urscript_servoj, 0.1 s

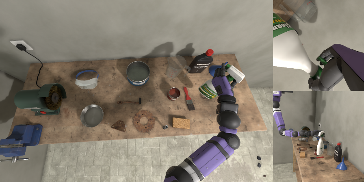R joints 58 23 82 -45 -10 -80, 518 -469 314, 63 -78 1, 78 63 0, 51, tips 17 14 121, 21 82 123, 5 78 123, -12 78 120, -28 100 99. Torso joints 451. Camera 256 -3 829, 36 -2 -93, -6 -100 0
servoj([1.0196, 0.4007, 1.4261, -0.7919, -0.1757, -1.3963])
rq_move(116)
set_thumb([0.017, 0.014, 0.121])
set_index([0.021, 0.082, 0.123])
set_middle([0.005, 0.078, 0.123])
set_ring([-0.012, 0.078, 0.120])
set_little([-0.028, 0.100, 0.099])
set_torso([0.451])

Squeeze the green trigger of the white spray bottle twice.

servoj([1.0932, 0.4482, 1.3122, -0.7984, -0.1356, -1.4439])
rq_move(157)
set_thumb([0.013, 0.020, 0.121])
set_index([0.021, 0.080, 0.123])
set_middle([0.005, 0.077, 0.123])
set_ring([-0.013, 0.077, 0.120])
set_little([-0.028, 0.100, 0.100])
